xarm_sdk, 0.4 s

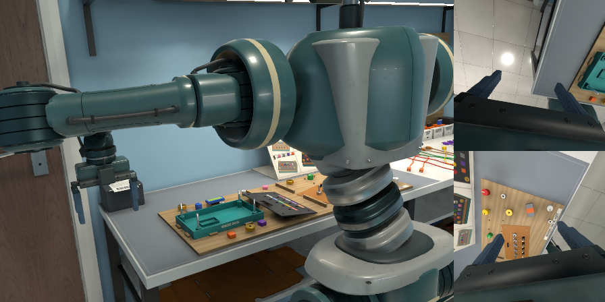R 371 -490 175, 3 6 -100, -86 -50 -6, 110. L 360 407 123, 0 -1 -100, 0 -100 1, 110. Base. Camera -488 539 448, 86 -45 -24, -48 -88 -6
right.set_servo_cartesian([370.5, -489.6, 174.8, -176.7, 1.8, -59.8])
right.set_gripper_position(850)
left.set_servo_cartesian([360.4, 406.7, 123.0, 179.6, 0.2, 0.0])
left.set_gripper_position(850)
base.move(0.0, 0.0, 0.0)

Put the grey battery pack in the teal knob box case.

right.set_servo_cartesian([378.0, -488.5, 147.3, -179.1, 0.7, -60.9])
left.set_servo_cartesian([360.7, 406.6, 123.4, 179.6, 0.2, 0.0])
base.move(-0.1, 0.0, 0.0)
